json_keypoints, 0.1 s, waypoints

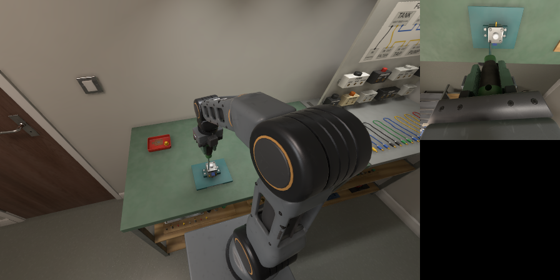R 412 47 234, 0 0 -100, 20 -98 0, 31. Base. Head -15 47. Camera 16 146 715, 66 -18 -73, -26 -97 0
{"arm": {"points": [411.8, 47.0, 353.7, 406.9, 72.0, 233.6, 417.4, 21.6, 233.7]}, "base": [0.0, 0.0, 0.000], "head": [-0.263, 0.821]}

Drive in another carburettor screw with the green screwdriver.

{"arm": {"points": [412.7, 45.4, 349.7, 419.1, 66.3, 229.7, 405.0, 24.7, 229.7]}, "base": [0.4, 0.0, 0.000], "head": [-0.254, 0.817]}
